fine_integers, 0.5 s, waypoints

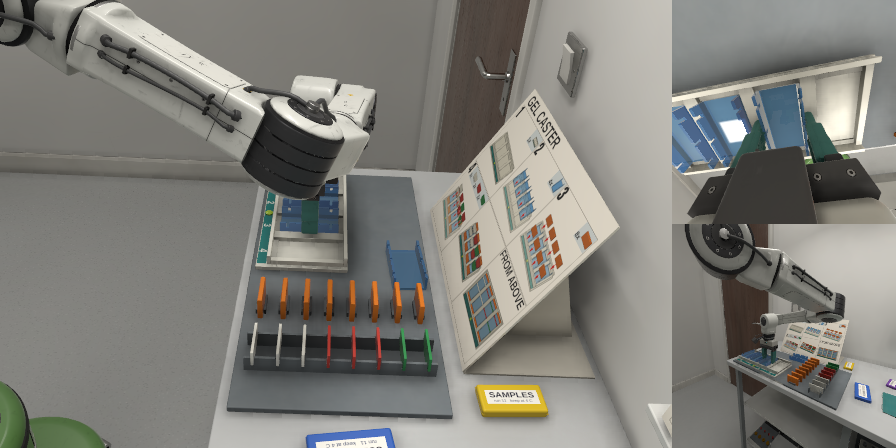R 672 184 43, 0 0 -100, -1 -100 0, 56. Base. Camera 686 -802 707, 3 82 -57, 100 0 5
67217,18374,4348,-31370,92,-64,5560,0,0,0

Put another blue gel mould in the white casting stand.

67228,18380,4314,-31372,96,-55,7099,-2,8,2
